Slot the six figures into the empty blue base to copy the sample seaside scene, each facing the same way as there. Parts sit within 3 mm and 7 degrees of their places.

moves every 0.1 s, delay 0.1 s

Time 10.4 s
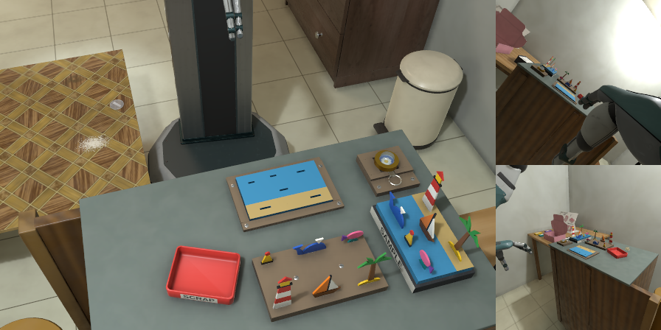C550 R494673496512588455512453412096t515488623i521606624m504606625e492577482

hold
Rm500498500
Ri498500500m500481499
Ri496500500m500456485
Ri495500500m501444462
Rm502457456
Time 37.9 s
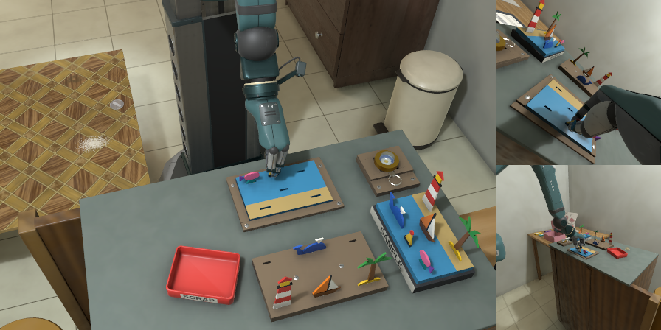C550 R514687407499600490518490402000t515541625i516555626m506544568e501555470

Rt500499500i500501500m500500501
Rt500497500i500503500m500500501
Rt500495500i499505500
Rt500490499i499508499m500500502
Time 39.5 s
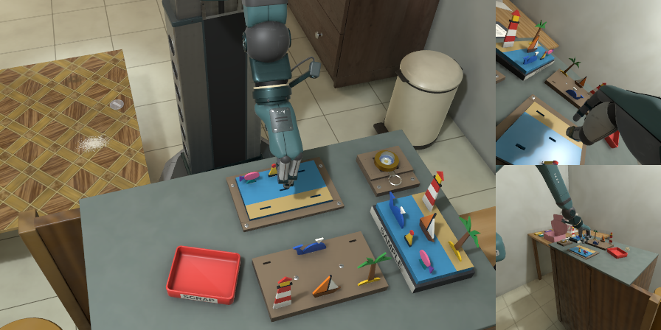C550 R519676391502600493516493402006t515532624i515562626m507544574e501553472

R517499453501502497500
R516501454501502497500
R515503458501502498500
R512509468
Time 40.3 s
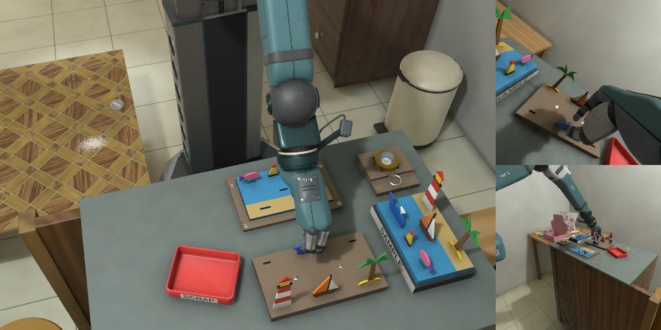C550 R529682363506600496512496401006t515532624i515562626m507544574e506571458

R500511501
hold
hold
hold
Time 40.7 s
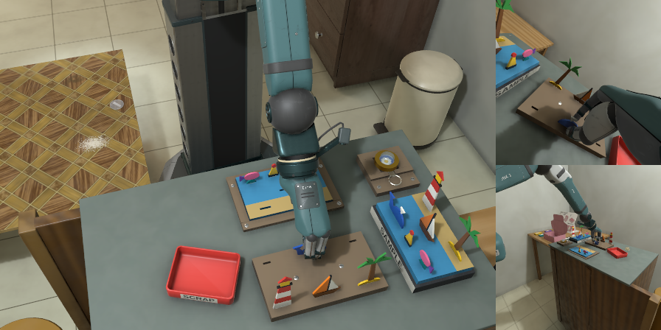C550 R529686364507600496512495401006t515532624i515562626m507544574e506574456

Rt500505500i501494500
hold
Rt500505500i501493500
Rt500505500i500493500
Rt500505500i500494499
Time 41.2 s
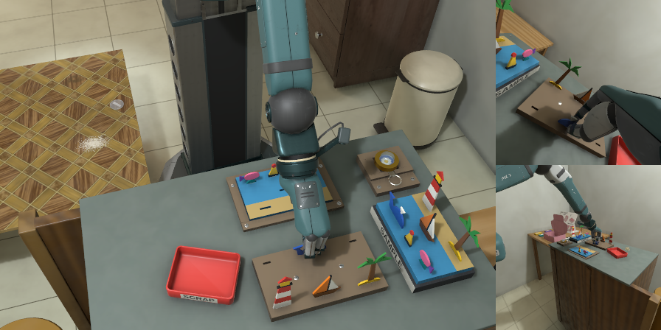C550 R529686364507600496512495401000t515537624i516556626m507544574e506574456

Rt500505500
Rt501503499i501496499
Rt501504498i501495498m500500497
hold
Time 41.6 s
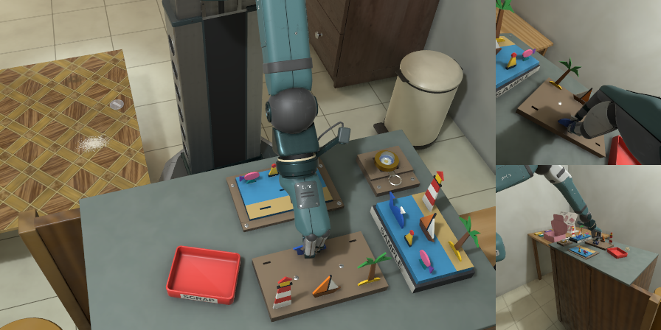C550 R529686364507600496512495401000t515539625i516553626m507544574e506574456

R500496500t500506498i501493498m500500497
R500492501500499501500m500500497
R501487505503493506500
R502486510506485512500m500500497
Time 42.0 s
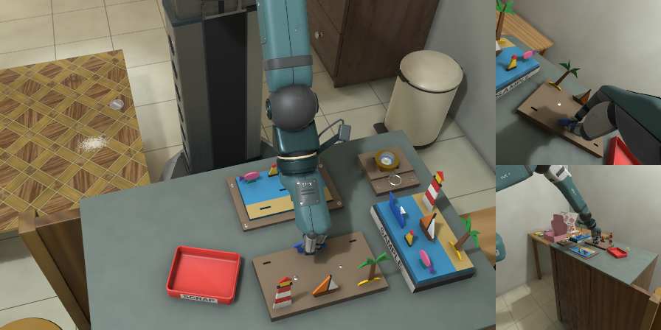C550 R529684364505600496514496401000t515538624i517552626m507544570e506573457

R503489516509475519500
R503493522512466523500
R504495523514461524500
R504498523515458522500
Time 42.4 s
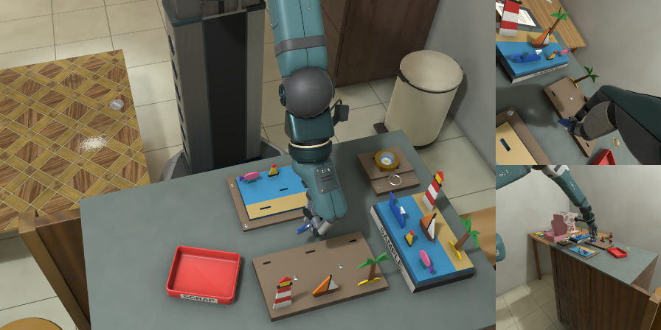C550 R529680372476597507549518415000t515538625i517552626m507544568e507570459

R503500521515457520500
R503500521516456517500
R503499521517456515500
R502500521517456512500
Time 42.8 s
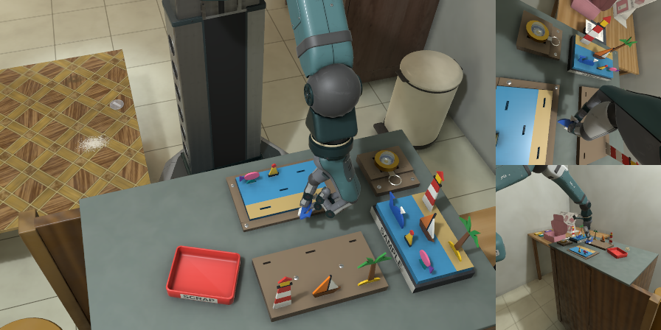C550 R529679381447585502579550464000t515538625i517552626m507544568e511572459

R501500521518455509500
R499500521519455507500
R499500521520455504500
R499500521521456501500
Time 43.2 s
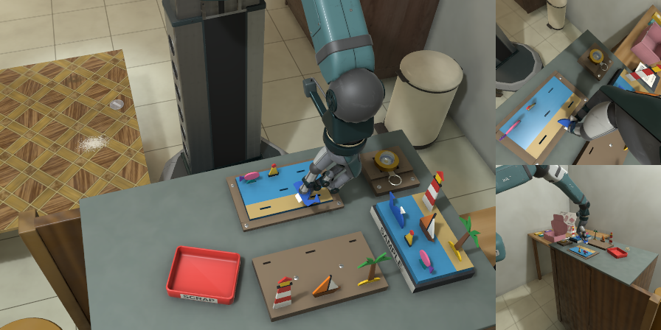C550 R529678389441580486574560531000t515538625i517552626m507544568e515576457

R498500521522456499500
R497499521523457496500
R497500522524458493500
R497500522525460490500
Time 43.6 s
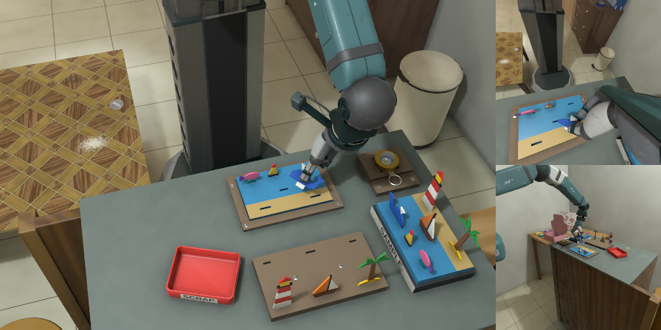C550 R529678397457588479538539584000t515538625i517552626m507544568e517580456

R497501523526462488500
R497504523525466487500
R498506517519476489500
R499508511513485492500t502507498i501495498m500500499
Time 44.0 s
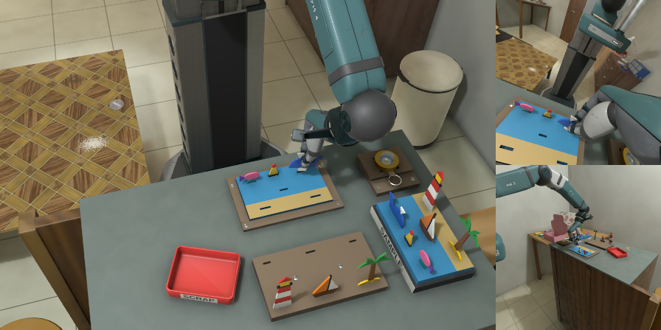C550 R528679407481598495492503600000t515538625i517552626m507544568e518584455

R500508505506493496500
R500507502502498499500
hold
hold
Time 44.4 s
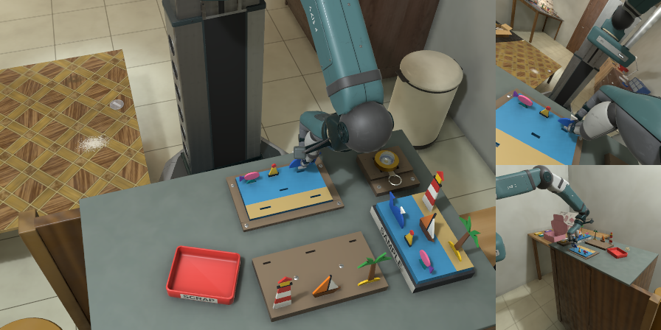C550 R528683409486599502482496598000t516539624i517553626m507544567e518587453

hold
R500503499501500501500
R499506499502501501500
R499506500502501501500
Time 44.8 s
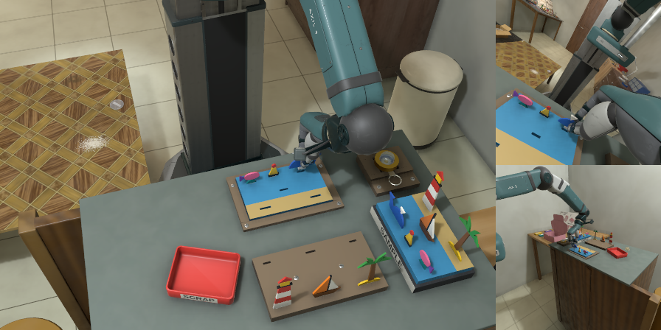C550 R528683409486599503483494598000t516539624i517553626m507544567e519589453

R500503500
R501502500
R501502500
R500503500
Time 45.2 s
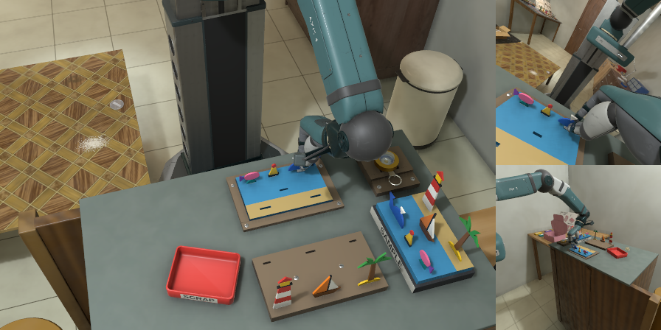C550 R528685409485599504483493598000t516539624i517553626m507544567e519591452

R499504500
R499504500
R499503500
R499503500
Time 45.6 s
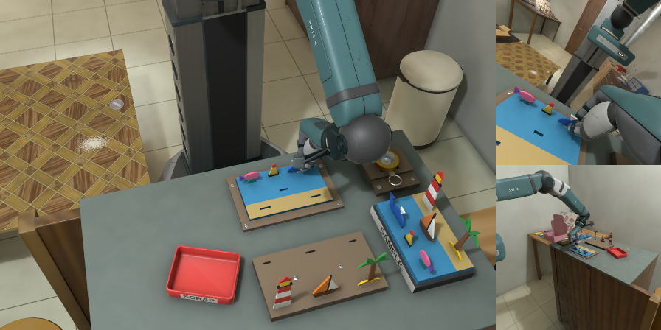C550 R528686409485599504483493598000t516539624i517553626m507544567e519592452

R499503500
hold
R500501500
hold
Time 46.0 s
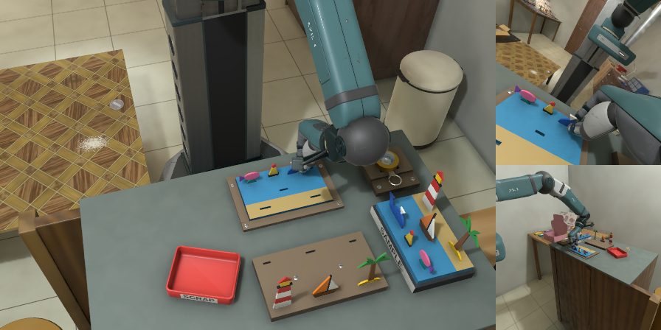C550 R528687409485599504483493598000t516539624i517553626m507544567e519593452

hold
Rt500503499i500497499
Rt499500500i500501500
Rt500498500i500502500
Rt500496500i500504500
Rt500492500i499508500m500500502
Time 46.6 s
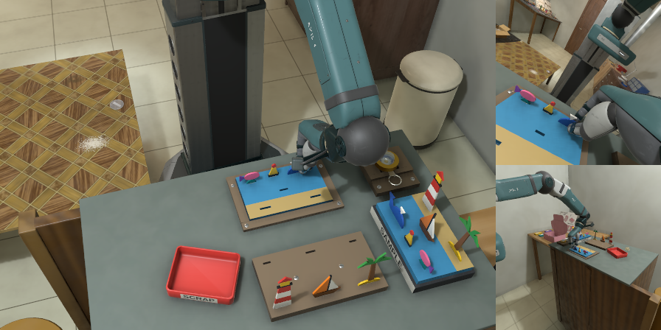C550 R528687409485599504483493598000t515537625i517554626m507544567e519593452

hold
Rt500497500i499505500m500500502
Rm500500502
R500496500m500500502
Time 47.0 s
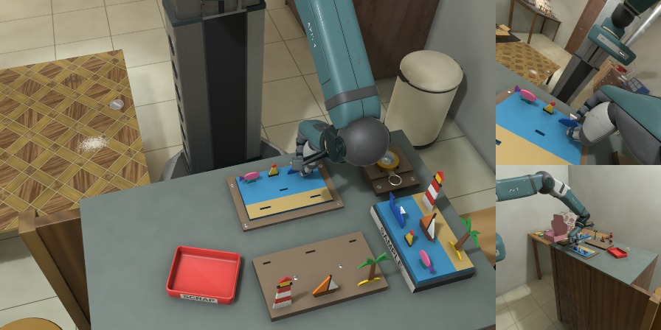C550 R528687409485599504483493598006t515531625i516561626m507544569e519593452

R500489500m500500502
R500481498498502501500m500500502
R500478494496505503500m500500502
R502479485489513507500m499500502
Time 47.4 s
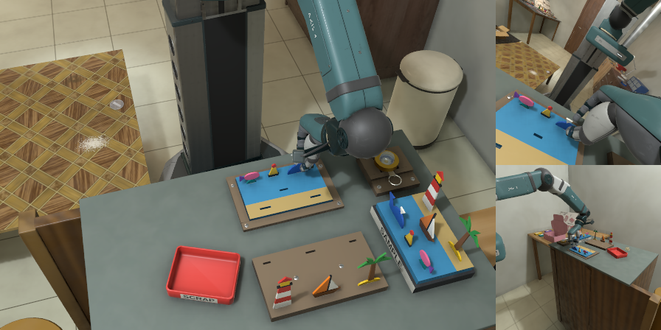C550 R528682409484599503485495599006t515532624i516562626m507544572e518590453

R504485473480524512500m499500502
R506489467475533514500
R506493466474538513500
R505496468474540511500m500500501
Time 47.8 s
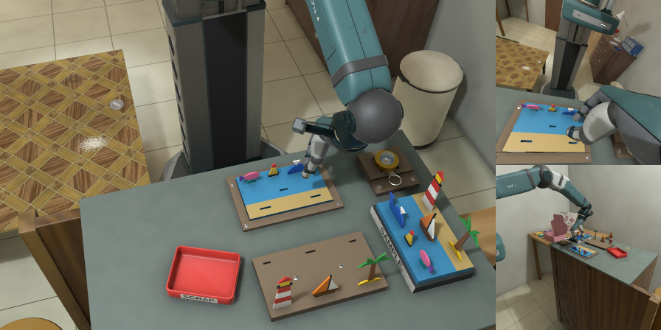C550 R529676397465592485520523595006t515532624i516562626m506544574e518587454

R504497470475541508500
R504497470476542505500
R503496470477543502500
R502496471478544499500
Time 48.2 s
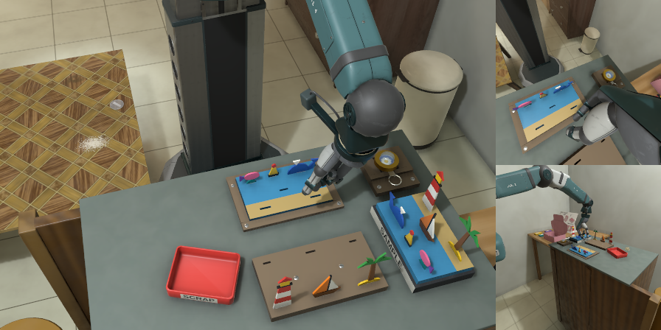C550 R530674384444581483563555555006t515532624i516562626m506543574e517586454

R502496471479545496500
R502497471480544494500
R501497471481544491500
R500497471482544488500
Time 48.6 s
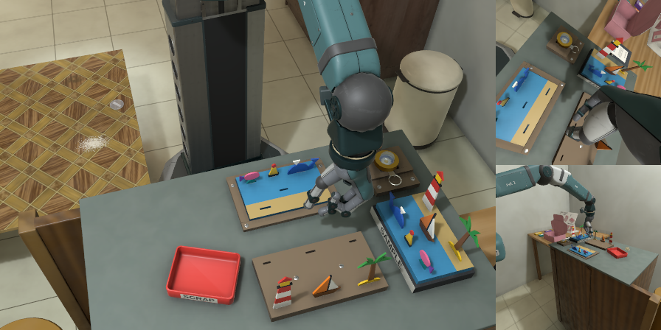C550 R531672372442582497581557489006t515532624i516562626m506544574e514583454

R500496471482543485500
R499496470483543483500
R499496469484542480500
R499497467484540478500
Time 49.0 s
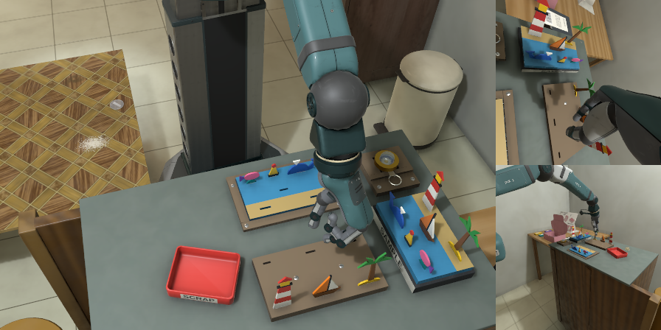C550 R532671360463593507564531430006t515532624i516562626m506544574e511580454

R499499464485539475500
R499505468487533477500
R499515476490522483500
R499521486494512490500
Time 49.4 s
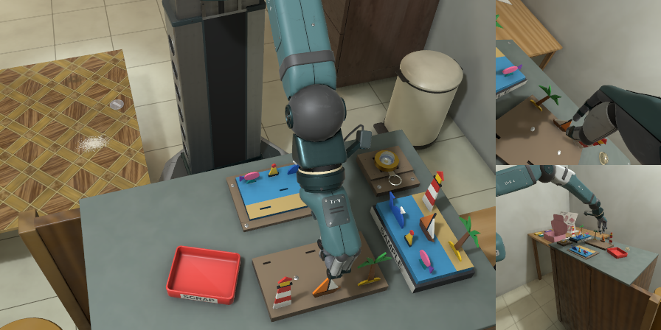C550 R533672346496600498525499403006t515532624i516562626m506544574e508581453

R499521494
R499517499
R499513500
R500509501
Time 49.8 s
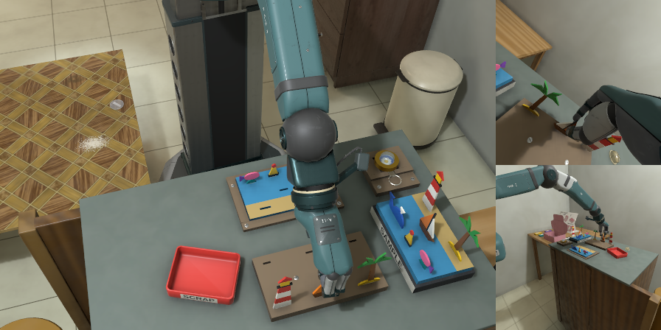C550 R533680344502600495518495402006t515532624i516562626m506544574e507587451

R500505501
hold
R500500500
hold
Rt500505500i501494500
hold
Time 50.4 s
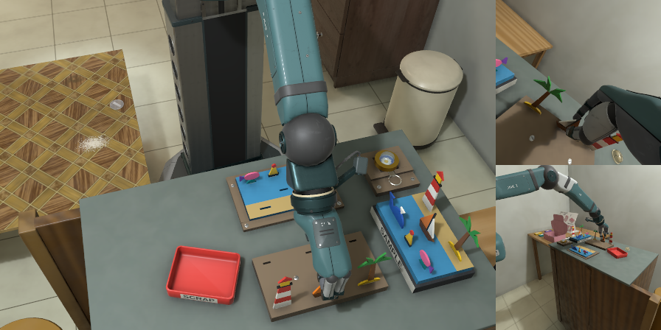C550 R533681344502600495519495402006t515532624i516562626m506544574e507588450

Rt500505500i501494500
Rt499505500i500494500
Rt499505500i500494500
Rt499505500
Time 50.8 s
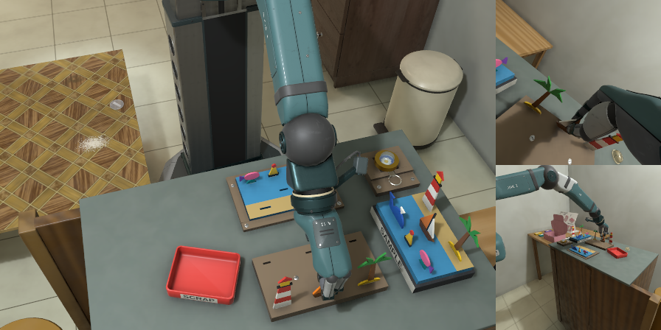C550 R533681344502600495519495402000t515537625i516555626m506544574e507588450

R500498500t501502499
R500494500t501505498i501494498m500500498
R499489503501497502500m500500497
R499486508503492507500t500506498i501493498
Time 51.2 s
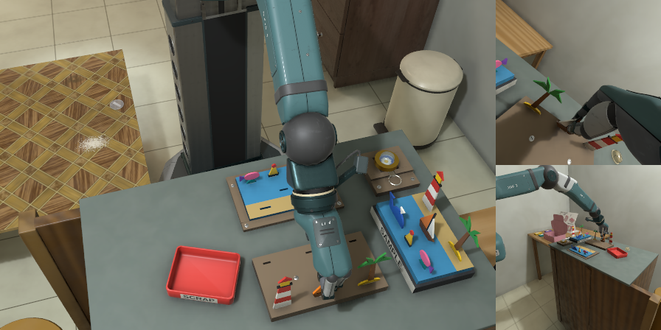C550 R533680344502600495519495402000t515539625i516553626m506544574e507588450

R499487515507483514500m500500497
R498491523511472521500
R497495528514464524500t501506498m500500497
R497498529515460524500
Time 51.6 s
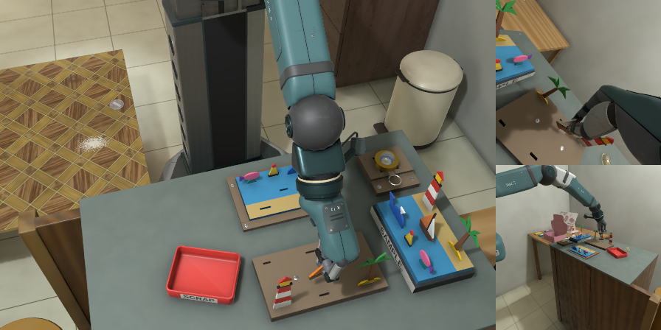C550 R531676350483599502541509409000t515539625i516552626m506544570e508584452

R498498527516458522500
R498499526517457519500
R497500526517456516500
R496500526518456513500
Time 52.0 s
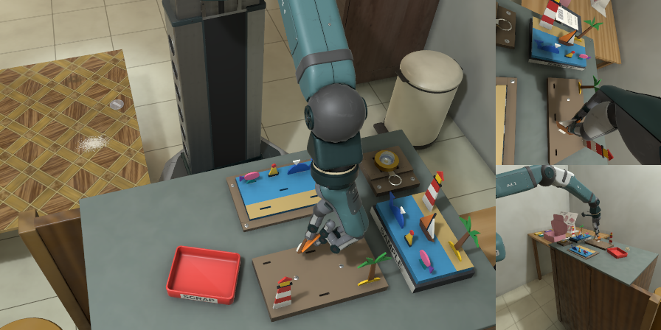C550 R529674361451587502576544451000t515538624i516552626m506544568e511585452

R496500526519455511500
R495501525519455508500
R494500525520455505500
R493500525521455502500
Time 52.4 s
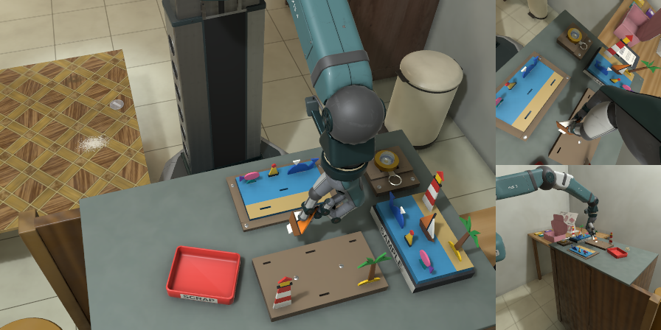C550 R527674371441580487578560517000t515538624i516552626m506544568e513589451

R493499526523456499500
R493499526524457496500
R492500526525458492500
R490501527526459489500
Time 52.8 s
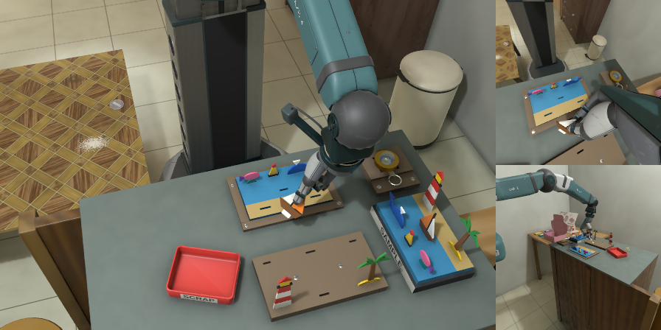C550 R525673381454586479548544576000t515539624i516552626m506544568e514592451

R490501528525462487500
R491503528524467485500
R492505524520475487500
R495507516514484491500
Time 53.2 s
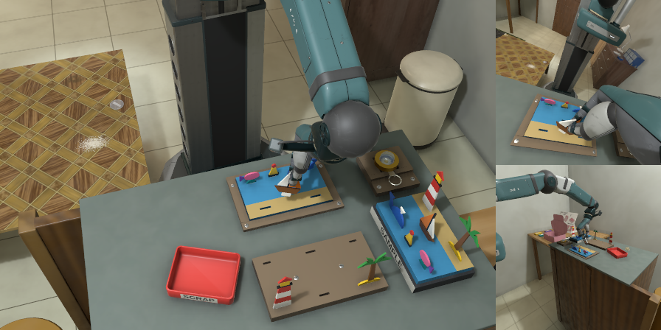C550 R522674393480598492502508600000t515539624i516552626m506544568e513593450

R497508509508492495500
R499508503503497498500
R500505501
hold
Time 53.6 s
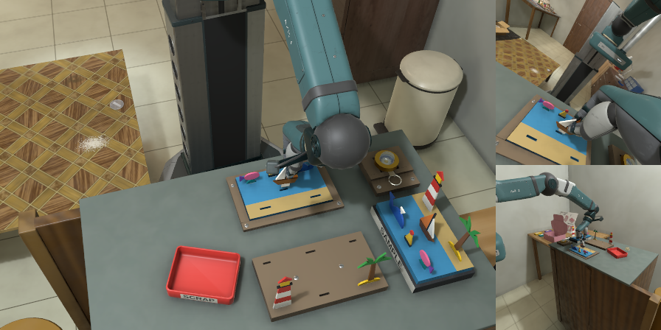C550 R521678398490599503487495599000t515539624i516552626m506544568e512595449

hold
hold
R499503500502500500500
R498506500503500501500
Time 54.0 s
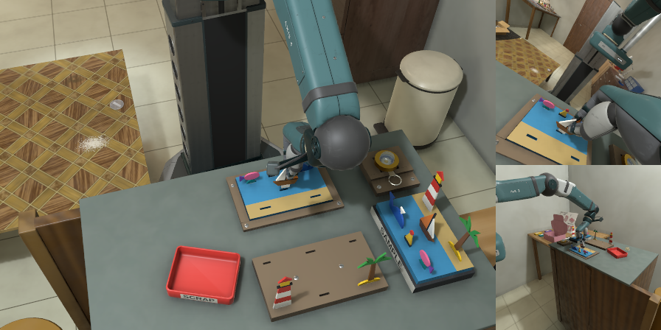C550 R521678398490599503487495599000t515539624i516552626m506544568e512595449

R499506500
R500503500
R501502500500500500500
R501503500
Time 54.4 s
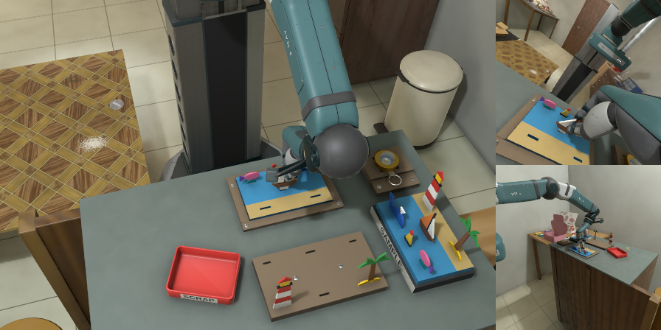C550 R520680398489599506487493599000t515539624i516552626m506544568e512599448

R500503500
R499503500
R498503500
R498503499
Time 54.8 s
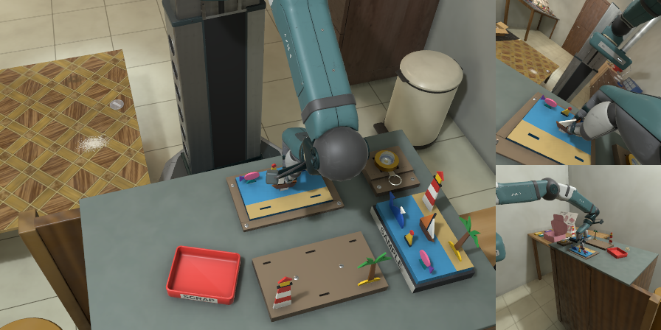C550 R520681398489599506487493599000t515539624i516552626m506544568e512600448

R498503499
R499503500
R499502500
hold
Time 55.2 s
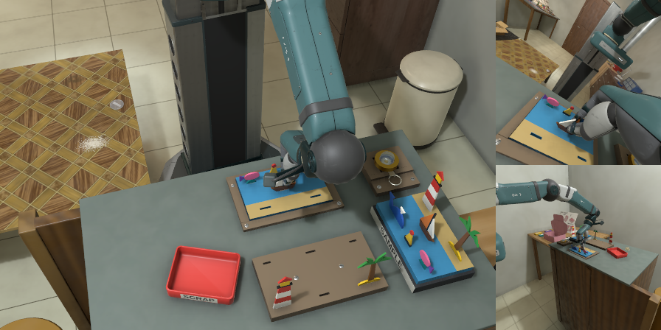C550 R520683398489599506487493599000t515539624i516552626m506544568e512601448

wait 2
Rt501503499i501497499
Rt499500500i500501500
Rt500498500i500502500
Rt500496500i499504500
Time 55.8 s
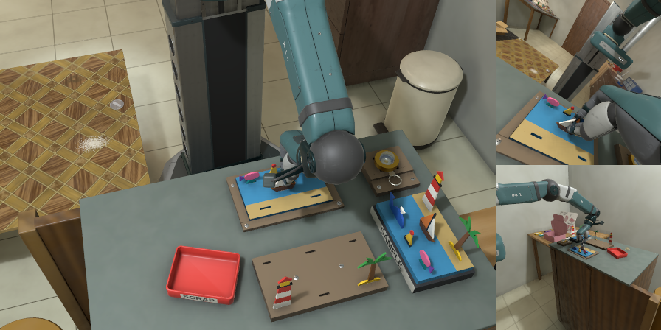C550 R519683398489599506487493599000t515538625i517553626m506544568e512601448

Rt500491500i498510500m500500502
hold
Rt500497500i499506500m500500502
Rm500500502
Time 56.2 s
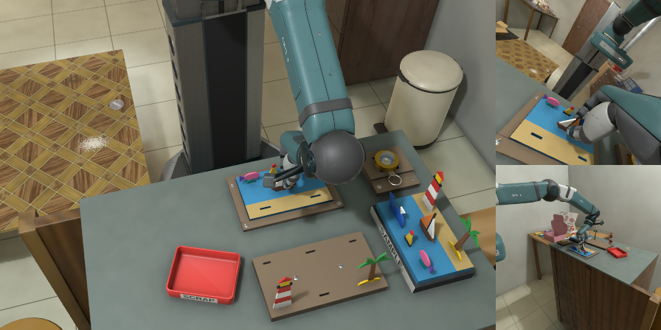C550 R519683398489599506487493599006t515531625i515560626m506544570e512601448

R500496500m500500502
R500490500t500501500m500500502
R500482500i500499500m500500502
R500476500500501501500m500500502
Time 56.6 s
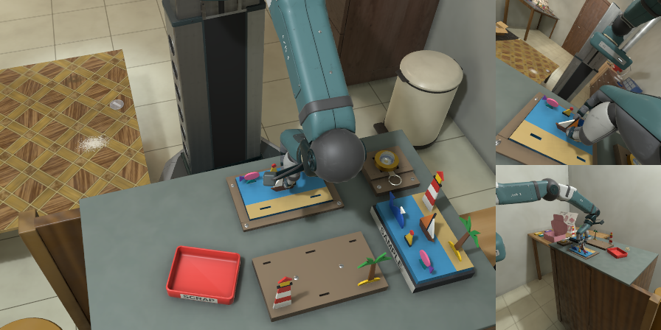C550 R520681398489599506487492599007t515531625i515562626m506544572e512600448

R504476494494507505500
R513479483484518512500
R519485476476527517500
R520490475474533516500
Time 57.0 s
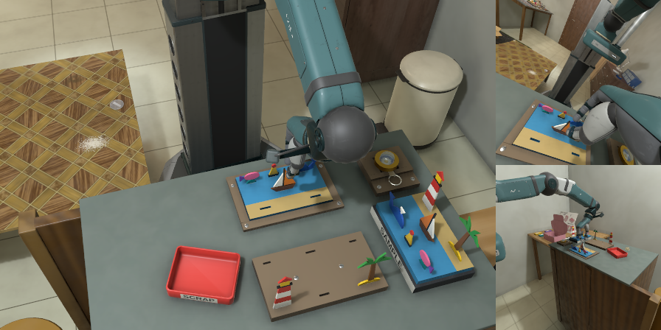C550 R521672395481598498499502600006t515531625i515561626m506544574e513594450

R518494476474536513500
R516495476474538510500
R515496477475540507500
R514497478477541504500
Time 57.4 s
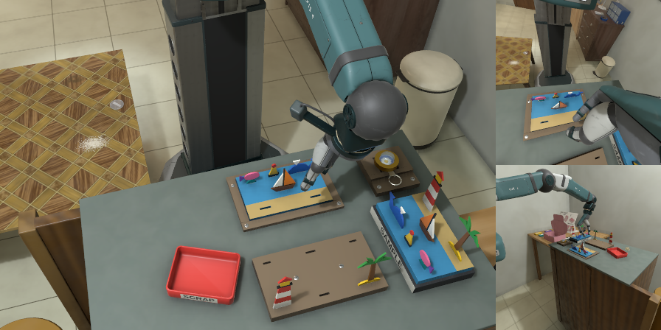C550 R529668384455587480543541581006t515531625i515561626m506544574e516591452

R513497478478541501500
R512497477479542498500
R511496477480542495500
R511496477481542492500
